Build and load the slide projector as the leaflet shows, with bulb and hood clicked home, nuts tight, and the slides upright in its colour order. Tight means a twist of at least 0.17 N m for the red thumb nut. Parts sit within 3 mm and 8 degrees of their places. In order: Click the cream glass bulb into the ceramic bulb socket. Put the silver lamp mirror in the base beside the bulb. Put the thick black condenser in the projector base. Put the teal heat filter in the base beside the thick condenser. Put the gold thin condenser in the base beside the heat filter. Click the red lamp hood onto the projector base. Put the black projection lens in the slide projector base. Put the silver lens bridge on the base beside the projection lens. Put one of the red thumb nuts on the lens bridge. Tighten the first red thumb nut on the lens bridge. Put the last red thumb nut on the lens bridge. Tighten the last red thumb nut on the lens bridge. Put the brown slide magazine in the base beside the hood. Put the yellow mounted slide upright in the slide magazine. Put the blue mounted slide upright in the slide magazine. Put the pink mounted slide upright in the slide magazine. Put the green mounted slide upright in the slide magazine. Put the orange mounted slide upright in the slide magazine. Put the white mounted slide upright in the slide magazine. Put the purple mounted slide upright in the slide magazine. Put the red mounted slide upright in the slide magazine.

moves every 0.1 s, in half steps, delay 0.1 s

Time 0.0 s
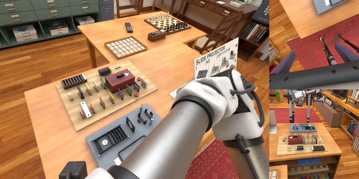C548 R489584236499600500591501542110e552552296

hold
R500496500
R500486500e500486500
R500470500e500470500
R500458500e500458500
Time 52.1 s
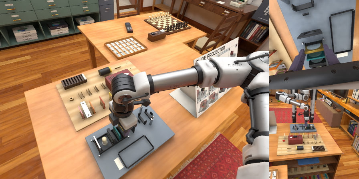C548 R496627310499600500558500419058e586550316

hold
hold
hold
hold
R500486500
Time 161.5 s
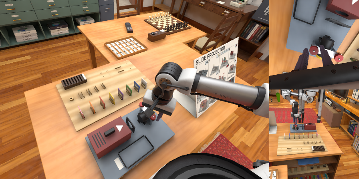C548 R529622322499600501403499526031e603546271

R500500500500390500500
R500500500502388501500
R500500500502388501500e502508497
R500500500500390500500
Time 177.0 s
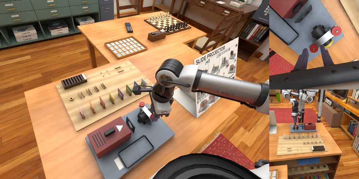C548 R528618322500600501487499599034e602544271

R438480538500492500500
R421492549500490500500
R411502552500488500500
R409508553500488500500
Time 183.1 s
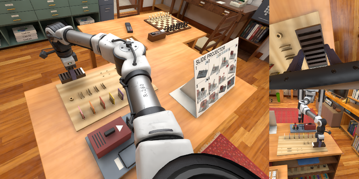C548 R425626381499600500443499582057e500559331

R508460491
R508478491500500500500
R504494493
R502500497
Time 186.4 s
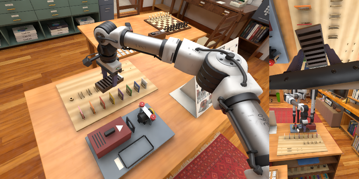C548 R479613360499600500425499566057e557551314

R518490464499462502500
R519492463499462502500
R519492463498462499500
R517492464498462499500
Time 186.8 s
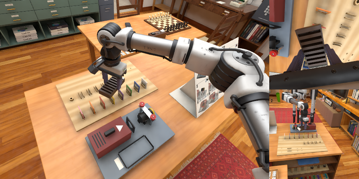C548 R483611352499600500409499542057e565549314

R517494464500462500500
R519494463500462500500
R519494463498462499500
R518494464498462499500
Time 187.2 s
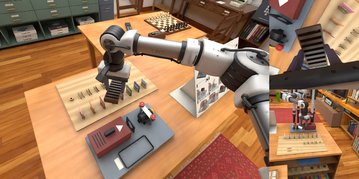C548 R487609344500600500401499514057e572548313

R518494464500462500500
R519494463500462500500
R519494463498464499500
R518494464498464499500
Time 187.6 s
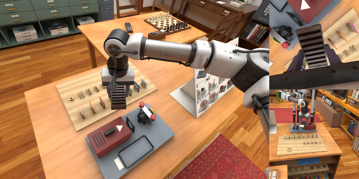C548 R491608336500600500401500485057e578547312

R518494464500462500500
R519494463500462500500
R519492463498462499500
R517492464498462499500
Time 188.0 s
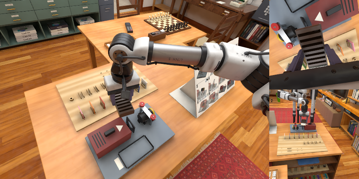C548 R495607328500600500409500458057e583546310

R518494464500462500500e523508494
R519494463500462500500e526508493
R519494463497462501500
R518494464498462499500
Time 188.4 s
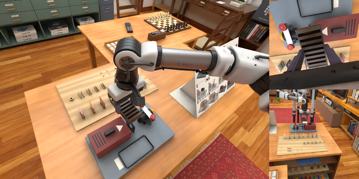C548 R499606320500600500425500433057e588547309

R518494464500462500500
R517494464500462500500
R519496463500464500500
R519498463498464499500
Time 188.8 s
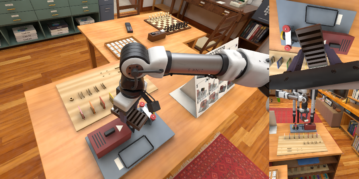C548 R503604312500600500448500415057e593547307

R519500463498462499500
R518502464500462500500
R518506464500462500500
R517512466500462500500
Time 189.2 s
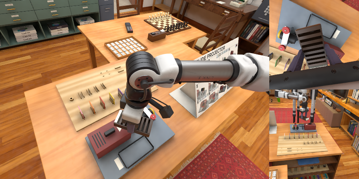C548 R507605304500600501474501404057e597547305

R517518468500462500500
R514522469499462502500
R511528474497462501500
R511532479498462499500
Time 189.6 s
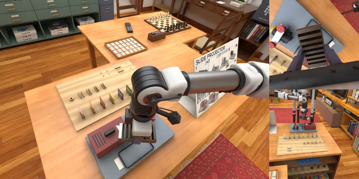C548 R510609297500600501503501400057e601550304

R509534482500462500500
R507536486500464500500
R506538489500464500500
R505538491500464500500e504528500
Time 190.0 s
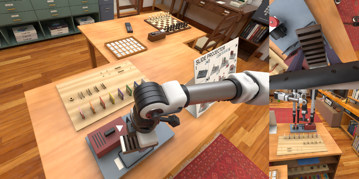C548 R512617294500600500531500405057e602554303

R501534494499466502500
R500530496499472502500
R501524498502476501500
R500520500502482501500
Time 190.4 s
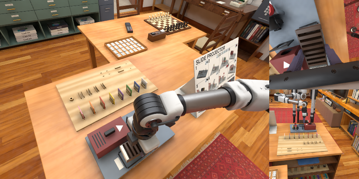C548 R512625292500600500552500415057e603559303

R500520500500490500500
R500520500
R500512500
hold
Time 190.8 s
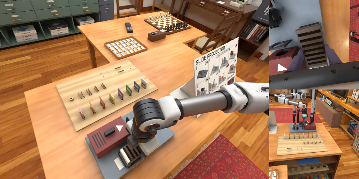C548 R512629292500600500558501419057e602561303

hold
R500500500
R500504500
R498508499500498500500
R498510499
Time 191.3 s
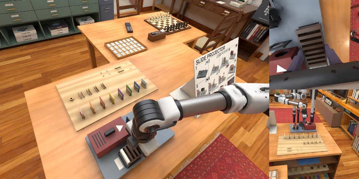C548 R512630292500600500558501418057e602561303

R498508499
R500508500
R500510500
R500510500
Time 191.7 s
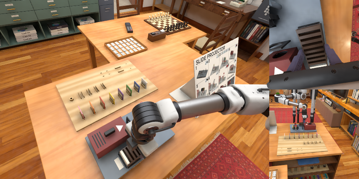C548 R512632292500600501559501419057e602562303

R498508499
R500508500
R500510500
R500510500
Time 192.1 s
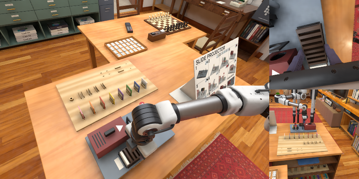C548 R512634292500600501559501419057e602563304

R500500500
hold
hold
hold
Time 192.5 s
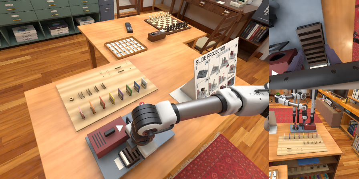C548 R512634292500600501559501419057e602563304

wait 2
R500494500
R500486500
R500484500
R500488500
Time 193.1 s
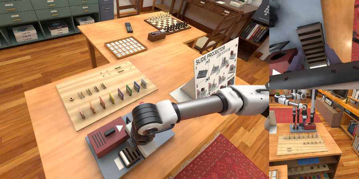C548 R512633292500600500559501419057e602563304

hold
R500498500
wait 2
R500502500
R500506500
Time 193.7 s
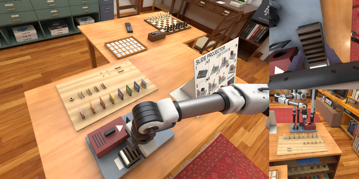C548 R512631292500600500559501419057e602562304

R498508499500502500500
R498510499
R500510500
R500508500
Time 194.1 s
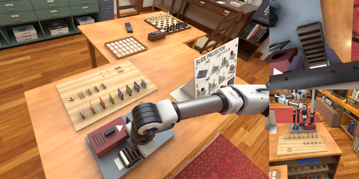C548 R512633292500600500558501418057e602563304

R500506500
hold
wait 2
R500502500500500500514
R500502500500500500507
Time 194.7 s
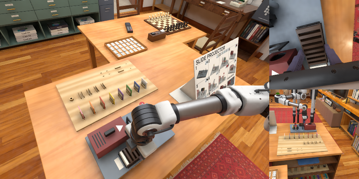C548 R512634292500600501558501418057e601563304

hold
hold
hold
hold
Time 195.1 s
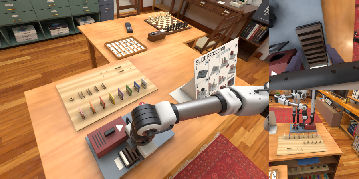C548 R512634292500600500558501418064e601563304

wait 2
R500486500
R500470500500500500503
R498452504
R495440509
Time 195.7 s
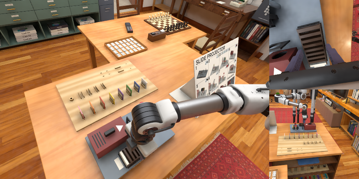C548 R512631292500600501558501418064e602562304

R490430524
R480424539e486466506
R470432559e474474511
R461448575
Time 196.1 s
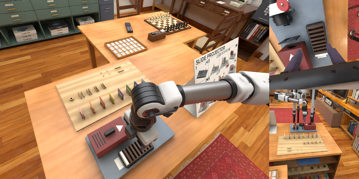C548 R510616297500600501558501418067e600554304

R456468585
R452484588
R450494591
R451502594
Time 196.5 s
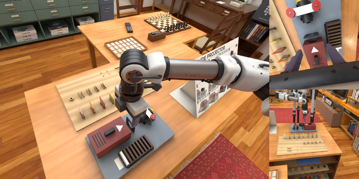C548 R500608314500600500558500418067e591551308

R451508594
R452512592
R454518589
R455526583
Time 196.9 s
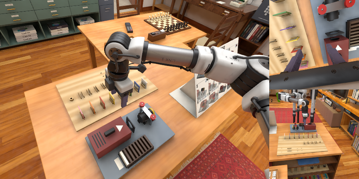C548 R490609334500600499558500418067e578551312

R462534570
R472542555
R482544536
R490544520
